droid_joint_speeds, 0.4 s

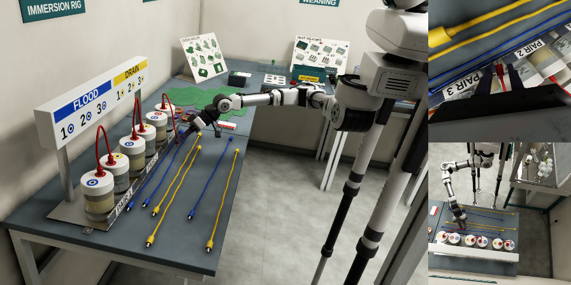R joints 78 79 -98 106 81 -36 25, 820 -101 63, 64 40 -65, -20 91 37, 34. Torso joints 687. Camera 484 960 668, 16 -86 -48, -97 -22 8

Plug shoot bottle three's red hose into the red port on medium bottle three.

[0.00, 0.00, 0.00, 0.00, 0.00, 0.00, 0.00, 1.00, 0.000]
